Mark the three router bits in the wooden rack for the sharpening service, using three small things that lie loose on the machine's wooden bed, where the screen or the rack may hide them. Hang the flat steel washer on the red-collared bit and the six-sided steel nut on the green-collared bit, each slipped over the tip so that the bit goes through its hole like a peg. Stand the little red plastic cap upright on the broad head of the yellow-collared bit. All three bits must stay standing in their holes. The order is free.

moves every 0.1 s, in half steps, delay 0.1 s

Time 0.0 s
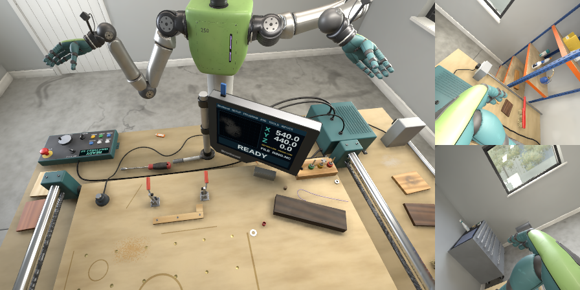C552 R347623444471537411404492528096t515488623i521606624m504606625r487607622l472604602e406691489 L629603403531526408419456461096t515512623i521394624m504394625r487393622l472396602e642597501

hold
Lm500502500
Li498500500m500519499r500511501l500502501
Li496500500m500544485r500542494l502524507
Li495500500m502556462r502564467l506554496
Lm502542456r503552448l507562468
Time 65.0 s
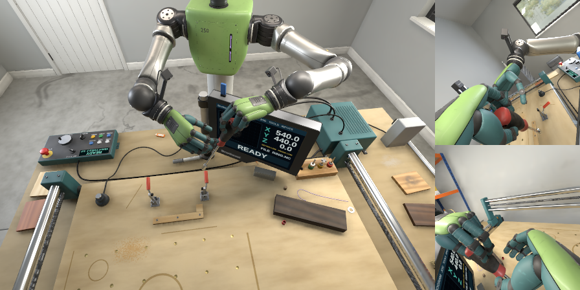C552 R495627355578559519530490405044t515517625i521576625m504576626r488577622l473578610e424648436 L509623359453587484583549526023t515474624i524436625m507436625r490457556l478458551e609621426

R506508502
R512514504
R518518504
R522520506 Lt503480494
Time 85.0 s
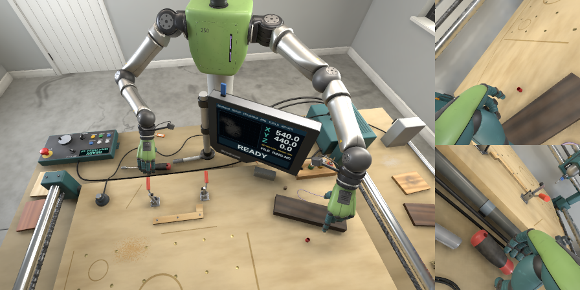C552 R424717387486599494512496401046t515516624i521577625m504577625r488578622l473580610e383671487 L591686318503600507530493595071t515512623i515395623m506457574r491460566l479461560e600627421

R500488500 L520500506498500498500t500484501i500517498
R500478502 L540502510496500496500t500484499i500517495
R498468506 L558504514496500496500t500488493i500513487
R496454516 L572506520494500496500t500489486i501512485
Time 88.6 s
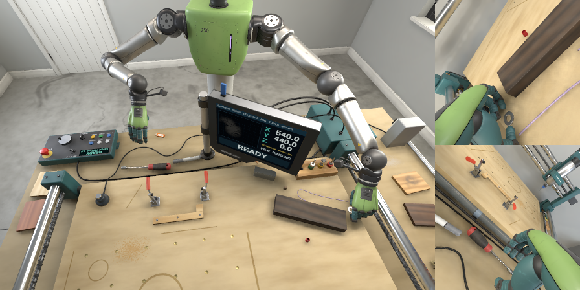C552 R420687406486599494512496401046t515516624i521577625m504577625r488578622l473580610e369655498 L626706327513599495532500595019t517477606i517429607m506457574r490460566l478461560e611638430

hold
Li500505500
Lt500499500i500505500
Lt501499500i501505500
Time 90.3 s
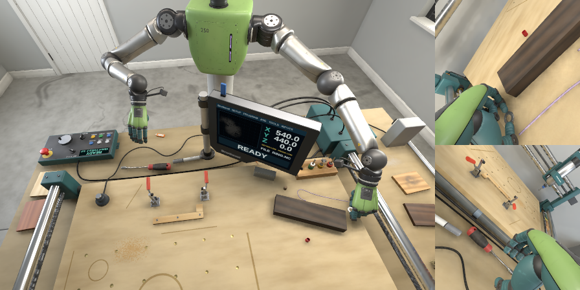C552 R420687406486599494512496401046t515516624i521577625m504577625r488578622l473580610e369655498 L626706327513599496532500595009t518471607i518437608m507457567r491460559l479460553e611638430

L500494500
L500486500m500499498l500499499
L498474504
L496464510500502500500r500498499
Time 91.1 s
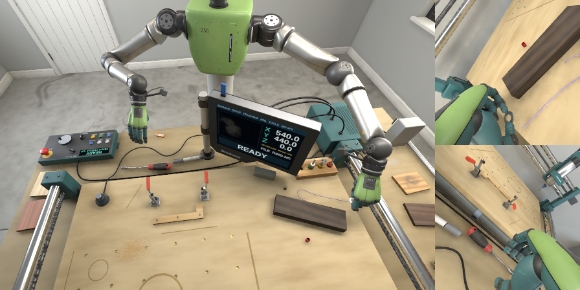C552 R420687406486599494512496401046t515516624i521577625m504577625r488578622l473580610e369655498 L624694336512599496538499592009t518471607i518437608m507456564r490457557l479459552e624630441

L478454580504514502500
L476452586504512500500
L478454588502510500500
L480456590500508500500
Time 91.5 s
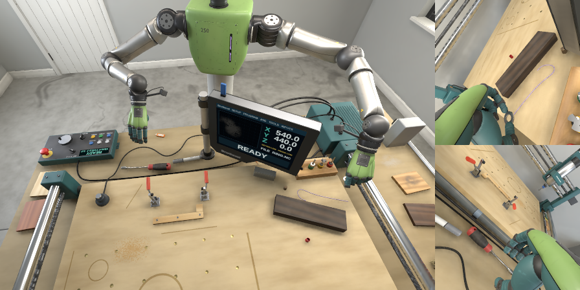C552 R420687406487599494512496401046t515516624i521577625m504577625r488578622l473580610e369655498 L619683354512599496546498589009t518471607i518437608m507456564r490457557l479459552e636624458

L486466584498506500500
L490478574498504500500
L494492554498502500500
L496502538498502500500
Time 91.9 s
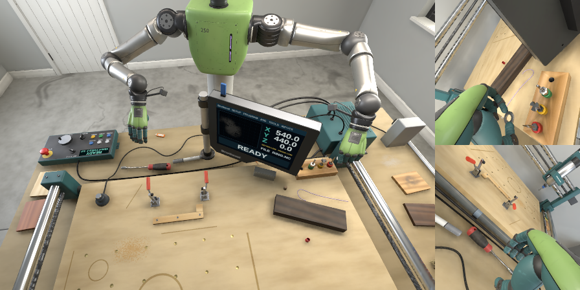C552 R420687406486599494512496401046t515516624i521577625m504577625r488578622l473580610e369655498 L616678370512599494549499587009t518471607i518437608m507456564r490457557l479459552e642619474

L498510520
L500512508
L500508500
hold
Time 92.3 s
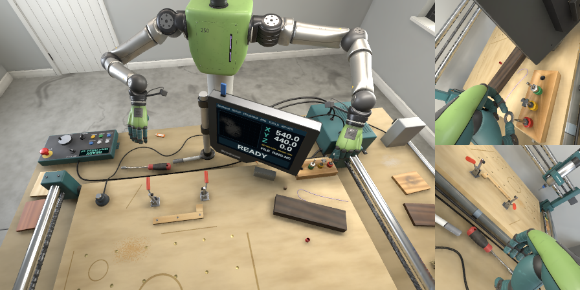C552 R420687406486599494512496401046t515516624i521577625m504577625r488578622l473580610e369655498 L616680372512599493550500587009t518471607i518437608m507456564r490457557l479459552e642619476

hold
L500500500
hold
L500502500
hold
L500508502
L500514502
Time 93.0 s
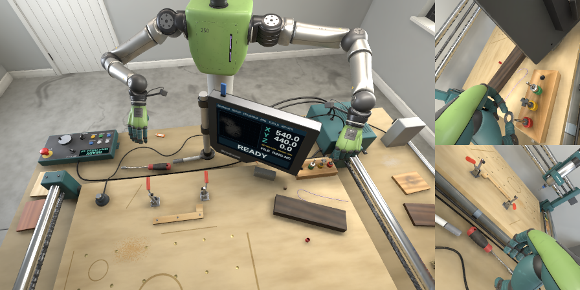C552 R420687406486599494512496401046t515516624i521577625m504577625r488578622l473580610e369655498 L616680372512599493550500587009t518471607i518437608m507456564r490457557l479459552e642619476

L500518502498498500500
L500524500
L500528500
L500530500
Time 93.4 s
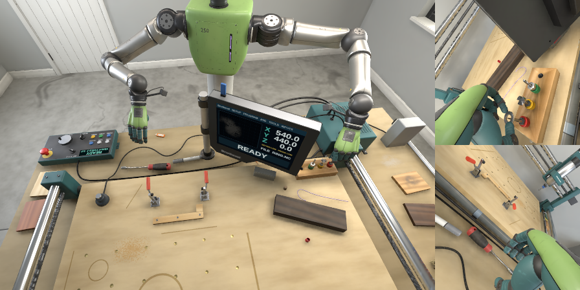C552 R420687406486599494512496401046t515516624i521577625m504577625r488578622l473580610e369655498 L616685372512599493549500587009t518471607i518437608m507456564r490457557l479459552e642619475

L500528500
L500526500
L500522500
L500516500
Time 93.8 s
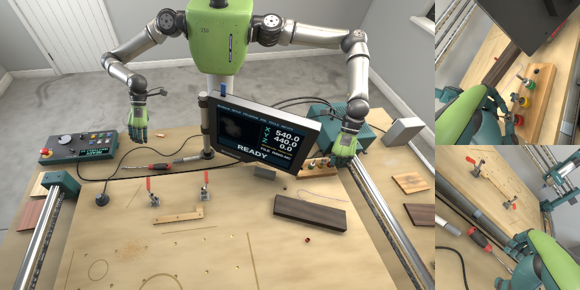C552 R420687406486599494512496401046t515516624i521577625m504577625r488578622l473580610e369655498 L616691372512599493549500587009t518471607i518437608m507456564r490457557l479459552e642620474

L500510500
hold
L500502500
hold
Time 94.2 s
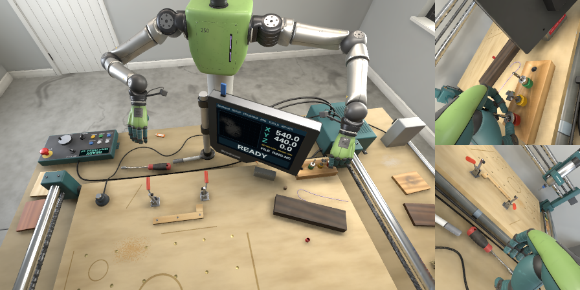C552 R420687406486599494512496401046t515516624i521577625m504577625r488578622l473580610e369655498 L616693372512599493549500587009t518471607i518437608m507456564r490457557l479459552e642620474

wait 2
Lt499499499i500503499
Lt500499500i500501500
Lt500501500i500499500
Lt500502500i500498500
Lt500503501i500497500
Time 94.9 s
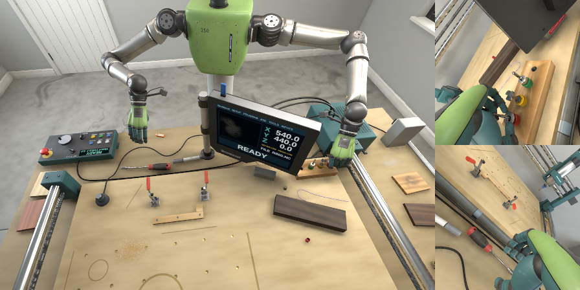C552 R420687406486599494512496401046t515516624i521577625m504577625r488578622l473580610e369655498 L616693372512599493549500587010t518471607i518437608m507456564r490457557l479459552e642620474

Lt500504500i500496500
Lt499505500i499494500m500501504r500502502l500501502
Lt499503499i499495499m500500506r500502504l500501504
Lm500501507r500502504l500501503
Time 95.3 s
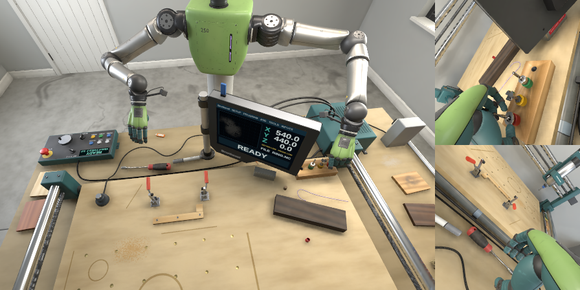C552 R420687406486599494512496401046t515516624i521577625m504577625r488578622l473580610e369655498 L616693372512599493549500587017t517476607i517431608m507456566r490459558l478460553e642620474

Lm500500506r500501506
L500498500l500500502
L500494500r500499503
L500488500r500500502
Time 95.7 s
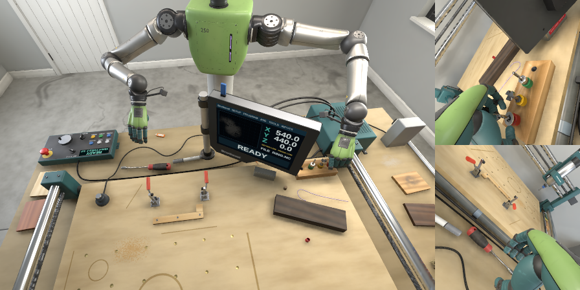C552 R420687406486599494512496401046t515516624i521577625m504577625r488578622l473580610e369655498 L616693372512599493549500587019t517477606i517429607m507457573r490460565l478460556e642620474

L500480500m499500501r500500501l500500502
L500472500
L500464500
L500462500l501500501
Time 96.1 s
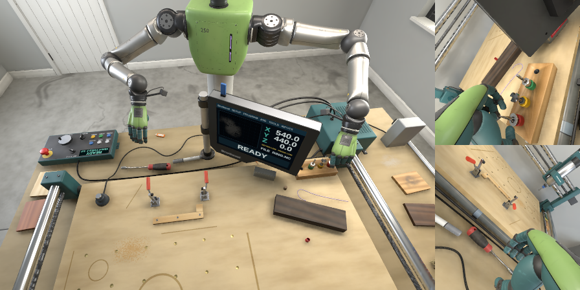C552 R420687406486599494512496401046t515516624i521577625m504577625r488578622l473580610e369655498 L616688372512599493549500587019t517477606i517429607m506457574r490460566l478460559e642619475

L500462500
L500468500l501501501
L500474500
L500482500
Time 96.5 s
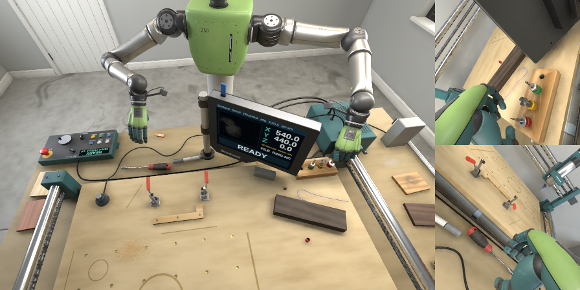C552 R420687406486599494512496401046t515516624i521577625m504577625r488578622l473580610e369655498 L616680372512599493549500587019t517477606i517429607m506457574r490460566l479461560e643618477

L500490500
hold
L500498500
hold
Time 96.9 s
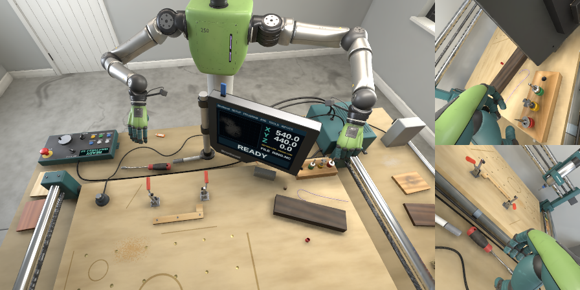C552 R420687406486599494512496401046t515516624i521577625m504577625r488578622l473580610e369655498 L616678372512599493549500587019t517477606i517429607m506457574r490460566l479461560e643618477

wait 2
Lt501500501i500499502
Lt501505509i498493511
Lt502518517i498479517
Lt499528516i499472514
Lt500529508i501478506
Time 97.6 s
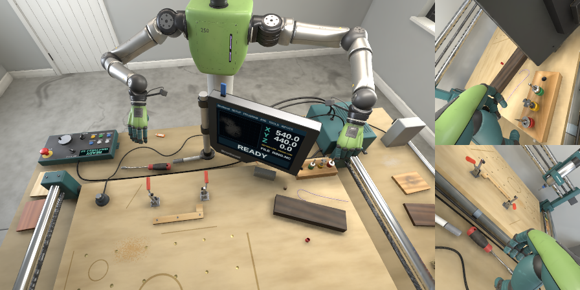C552 R420687406486599494512496401046t515516624i521577625m504577625r488578622l473580610e369655498 L616678372512599493549500587046t518493623i514408625m506457574r490460566l479461560e643618477

Lt498519500i501489500
Lt498509498i500494498
hold
hold
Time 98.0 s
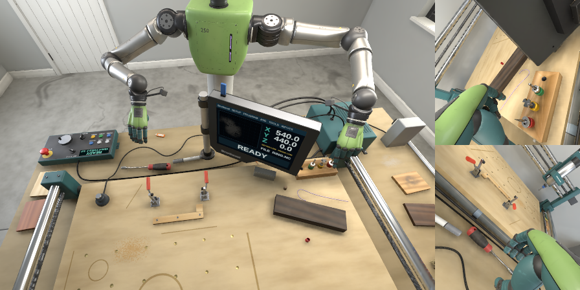C552 R420687406486599494512496401046t515516624i521577625m504577625r488578622l473580610e369655498 L616678372512599493549500587070t515512623i515397625m506457574r490460566l479461560e643618477

Li500498499
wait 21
L500500492500502500500t500496501i500501500
L498500484498504500500t500488501i500506500
L494500470496508498500t500483501i500510500
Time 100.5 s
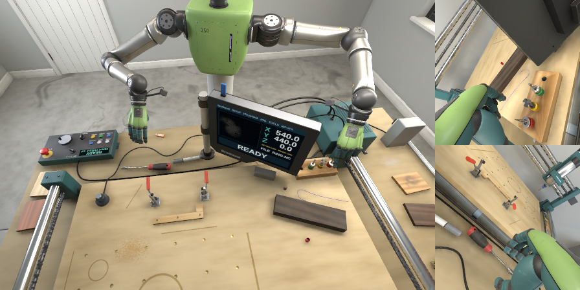C552 R420687406486599494512496401046t515516624i521577625m504577625r488578622l473580610e369655498 L616678371512599492550501587066t515510623i515401626m506457574r490460566l479461560e642619475

L492502458496512496500t500486500
L488504444494516494500t500487500i500509499
L484504438492518494500t500487500i500511500
L480506436490520492500t500486500i500512500e478510446
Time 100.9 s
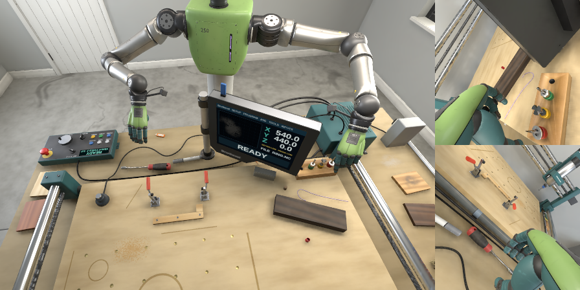C552 R420687406486599494512496401046t515516624i521577625m504577625r488578622l473580610e369655498 L614678361514598487558502581042t515492624i515412625m506457574r490460566l479461560e639622466

L476508434488520492500t500488500i500512500
L474508436486520492500t500491500i500512500
L470512440488520492500t500492500i500512500
L468514440488520492500t500499500i500504500
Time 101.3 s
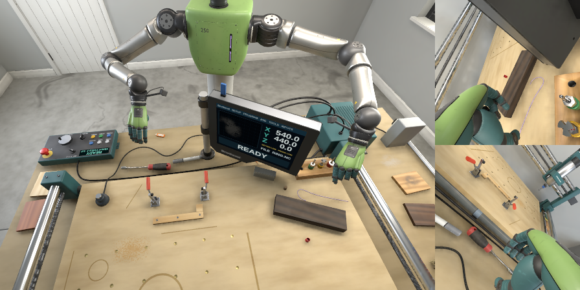C552 R420687406486599494512496401046t515516624i521577625m504577625r488578622l473580610e369655498 L609680347517596477570505571021t515478624i515427625m506457574r490460566l479461560e633625454

L466512440486520492500t501493499i501509498m500500499r500500499l500500499
L466512442486520492500t500501500i500503500m501500500r500499500l500499500
L464512444488520492500t500497500l500499500
L462514444488520492500t500495499i500504499
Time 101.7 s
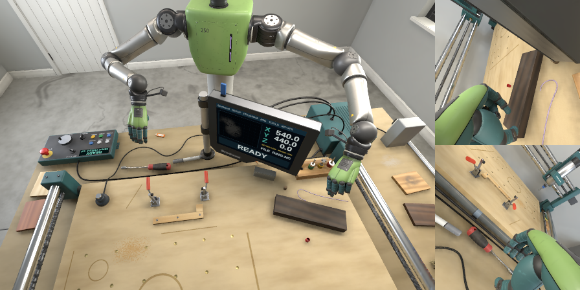C552 R420687406486599494512496401046t515516624i521577625m504577625r488578622l473580610e369655498 L602683333518592465580507559013t516474624i516435625m506457574r490460566l479461559e625630443

L460514444486518492500t501481495i502517494m500500497r500500497l500500498
L458512446486518490500t500501500i499500500m499500500r500501500l500501500
L458512448486518490500t500496499i500505499m499500499r500500499l500501499
L456514446484518490500t499509503i498490503m500500502r500500502l500500501
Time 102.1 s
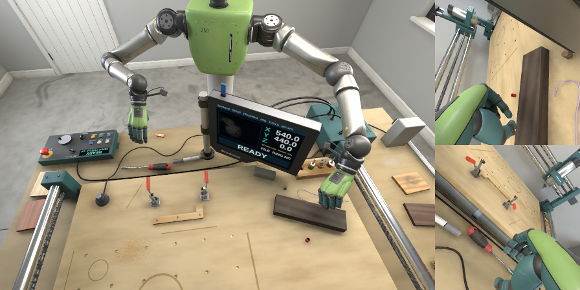C552 R420687406486599494512496401046t515516624i521577625m504577625r488578622l473580610e369655498 L593685321519587454588506547001t516465622i516442623m506457573r490460565l479461559e615634433

L456514448484516490500l500500501
L454516450484516488500i499493502
L454516452486516488500
L460512458486514490500
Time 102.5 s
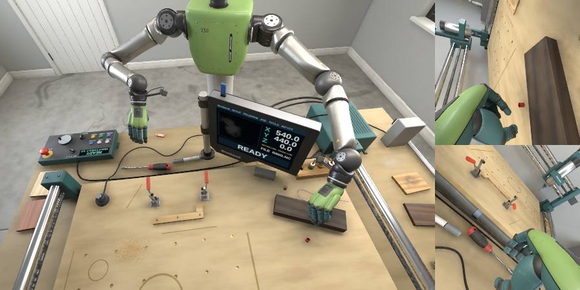C552 R420687406486599494512496401046t515516624i521577625m504577625r488578622l473580610e369655498 L583688309519579442594503535010t515471624i515435625m507457574r490460566l478461560e602638424

L466510466488512492500
L476508478492508494500
L484504486496504496500
L494502494
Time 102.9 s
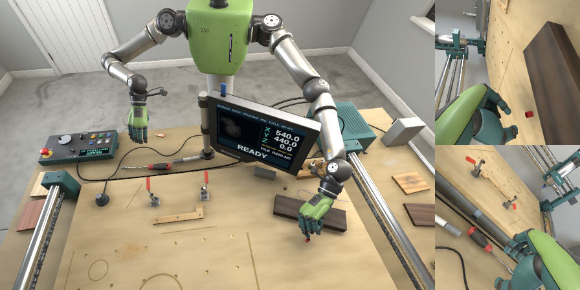C552 R420687406486599494512496401046t515516624i521577625m504577625r488578622l473580610e369655498 L577690302518574435596500528011t515472625i515435626m507457574r490460566l478461560e593640420

hold
hold
hold
L500504500
L500512500498500500500
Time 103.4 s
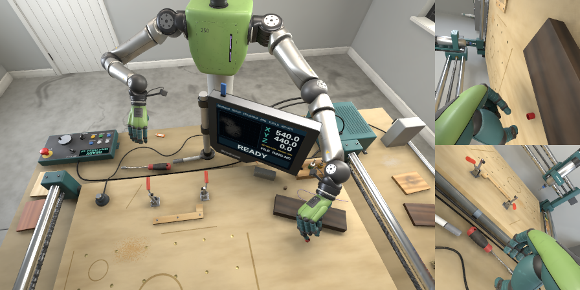C552 R420687406486599494512496401046t515516624i521577625m504577625r488578622l473580610e369655498 L576691302519574435596500527011t515472625i515435626m507457574r490460566l478461560e593640420

L500522500
L500530500
L500532500
L500534500
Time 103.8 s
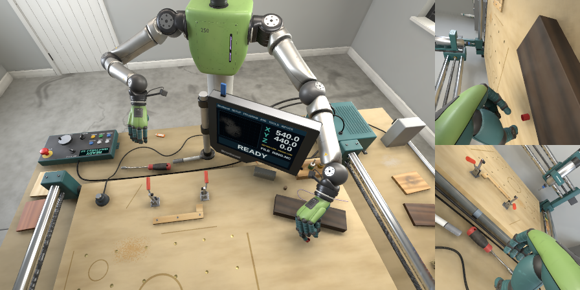C552 R420687406486599494512496401046t515516624i521577625m504577625r488578622l473580610e369655498 L577696302519573434596500527011t515472625i515435626m507457574r490460566l478461560e590643419

L500528500
L500518500
L500510500
hold
